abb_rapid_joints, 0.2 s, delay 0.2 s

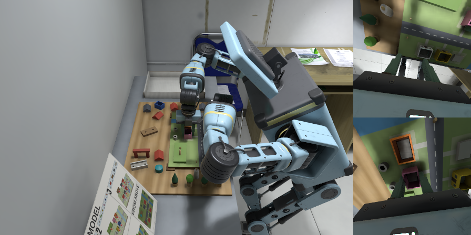R joints 138 23 -106 107 -79 77 -10, 464 -65 53, 1 0 -100, -100 -1 -1, 35. L joints 136 29 -86 131 107 -90 103, 334 83 121, 0 0 -100, 1 -100 0, 55. Torso joints 331. Base. Camera 473 1008 952, 3 -80 -60, -100 -3 -1
T_ROB_R: MoveAbsJ [138.0,23.3,-105.5,107.1,-78.9,77.1,-10.0], vmax, fine, tool0;
T_ROB_R: g_MoveTo 35.1;
T_ROB_L: MoveAbsJ [135.9,29.4,-85.5,131.3,106.5,-90.4,102.8], vmax, fine, tool0;
T_ROB_L: g_MoveTo 55.1;
Set_torso [331.5];
Set_base [0.0,0.0,0.0];

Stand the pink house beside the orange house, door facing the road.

T_ROB_R: MoveAbsJ [138.2,23.1,-106.4,107.0,-78.6,76.3,-10.4], vmax, fine, tool0;
T_ROB_R: g_MoveTo 30.2;
T_ROB_L: MoveAbsJ [135.8,29.4,-85.7,131.3,106.3,-90.3,102.9], vmax, fine, tool0;
Set_torso [332.7];
Set_base [0.0,0.1,0.0];
